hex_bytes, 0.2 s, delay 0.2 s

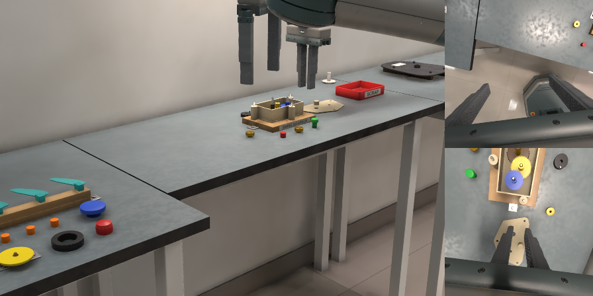R 238 410 1725, 0 100 0, -65 0 76, 24. L 75 262 1217, 0 100 0, 44 0 90, 128. Camera 491, 0 33 94, 100 1 0

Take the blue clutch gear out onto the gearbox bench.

9C0793829800800800CF8800800800800800800000
